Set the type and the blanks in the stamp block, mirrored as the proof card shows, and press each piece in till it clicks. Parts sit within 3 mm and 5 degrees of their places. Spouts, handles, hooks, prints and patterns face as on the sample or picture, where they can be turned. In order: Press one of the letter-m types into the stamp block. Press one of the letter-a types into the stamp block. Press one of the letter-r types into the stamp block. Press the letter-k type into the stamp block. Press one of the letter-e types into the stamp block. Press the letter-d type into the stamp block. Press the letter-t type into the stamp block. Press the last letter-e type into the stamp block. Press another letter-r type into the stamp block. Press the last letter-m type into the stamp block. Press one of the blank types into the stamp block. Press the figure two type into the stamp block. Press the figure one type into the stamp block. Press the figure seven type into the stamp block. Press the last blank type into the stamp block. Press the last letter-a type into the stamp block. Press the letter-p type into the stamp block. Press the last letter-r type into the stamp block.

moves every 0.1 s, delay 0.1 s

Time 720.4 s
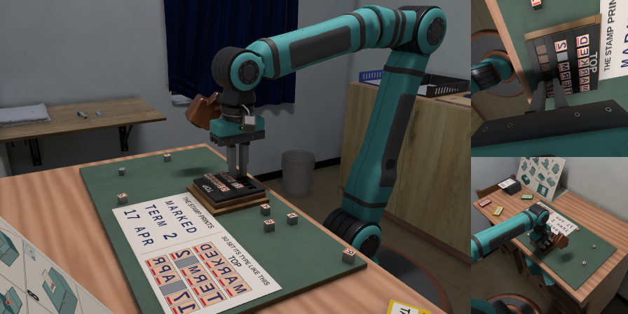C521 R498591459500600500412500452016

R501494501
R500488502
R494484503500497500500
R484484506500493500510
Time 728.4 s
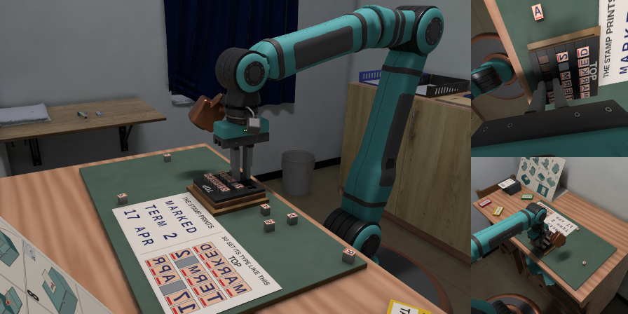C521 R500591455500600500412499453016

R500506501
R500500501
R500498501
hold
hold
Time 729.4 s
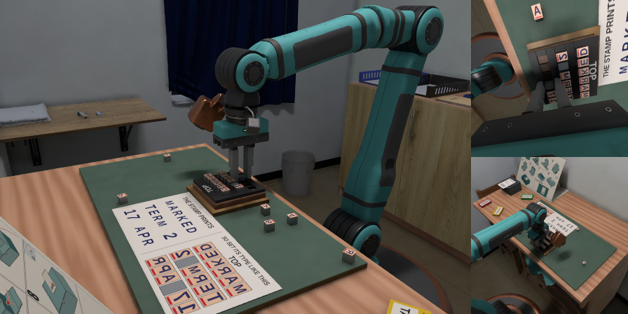C521 R499591455500600500412500453022

R503484497500494500500
R504484493500486500510
R508487485500472500500
R512491477500458500500
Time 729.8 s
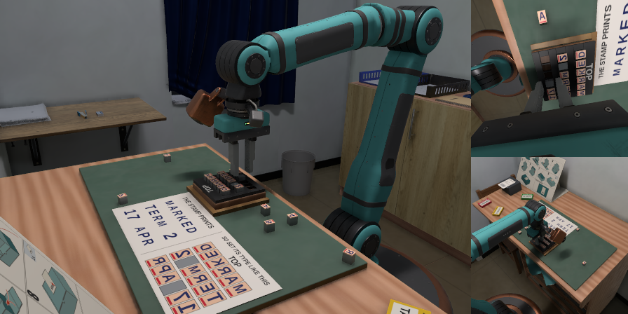C521 R500587454500600500416500446031

R515494469500445500500
R517496464500437500500
R518498462500433500500
R519499462500432500500
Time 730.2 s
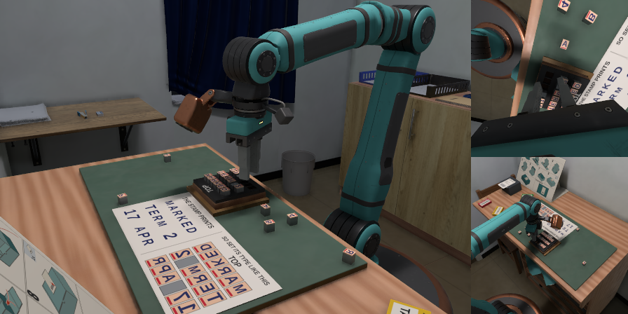C521 R504585444500600500458500409032

R518501463499434500500
R517502466499439499500
R514504473499452499500
R510507480499465499500
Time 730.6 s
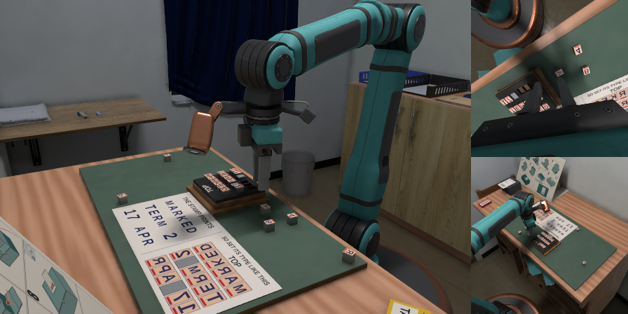C521 R509586433500600500526501403032

R506511489499480500500
R503514495
hold
R501506500
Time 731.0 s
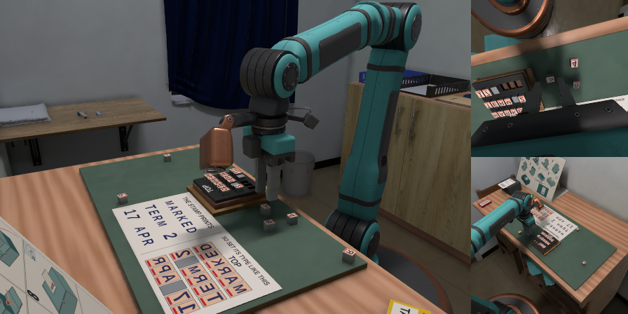C521 R511590429500600500548500412032

R501502501500500500500
hold
hold
hold
R500506500
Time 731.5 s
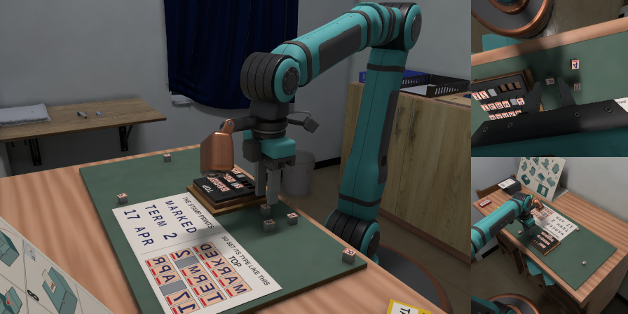C521 R511590429500600500548500412032

R500513500
R500517500
R501515500
R501510501
